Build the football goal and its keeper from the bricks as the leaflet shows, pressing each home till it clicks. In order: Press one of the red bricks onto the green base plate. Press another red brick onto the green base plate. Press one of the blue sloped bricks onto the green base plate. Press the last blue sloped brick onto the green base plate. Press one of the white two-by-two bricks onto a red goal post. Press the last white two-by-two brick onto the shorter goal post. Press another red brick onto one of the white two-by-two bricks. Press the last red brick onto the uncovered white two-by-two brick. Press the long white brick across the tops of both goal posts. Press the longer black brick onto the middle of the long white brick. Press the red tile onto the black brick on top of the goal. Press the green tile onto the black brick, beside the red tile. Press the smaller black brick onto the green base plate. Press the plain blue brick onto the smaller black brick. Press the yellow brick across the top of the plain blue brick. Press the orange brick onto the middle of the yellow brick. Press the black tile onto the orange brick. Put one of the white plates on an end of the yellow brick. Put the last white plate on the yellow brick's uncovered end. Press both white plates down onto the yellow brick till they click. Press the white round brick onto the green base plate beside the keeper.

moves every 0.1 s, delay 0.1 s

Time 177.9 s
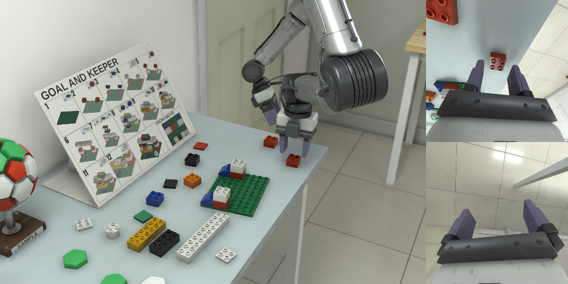C530 R553702634543585471479479405094e578594651 L552674534500600500591500459047e562592461

hold
hold
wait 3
L499509500
L499518500
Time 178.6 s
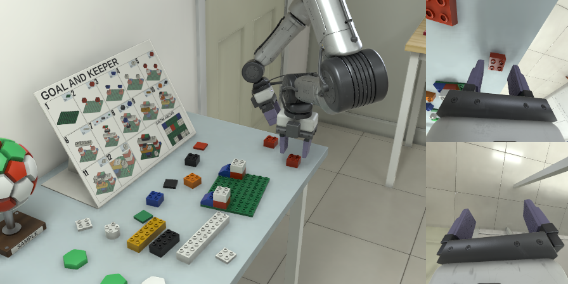C530 R553702634543585471479479405094e578594651 L552674534500600500591500459047e562592461

L499518500
L499513500
L500507500
hold
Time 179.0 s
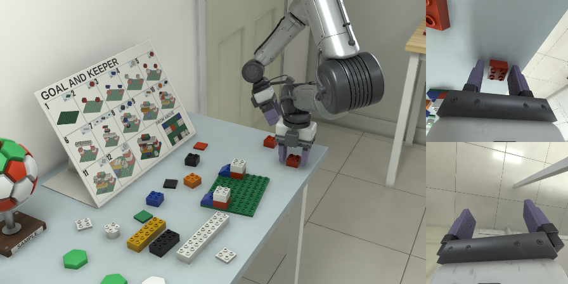C530 R553702634543585471479479405094e578594651 L552681534500600500591500459047e561594464

hold
L500500500500500500460
L500500499500500500460
L500500500500500500460
hold
L500500500500500500460
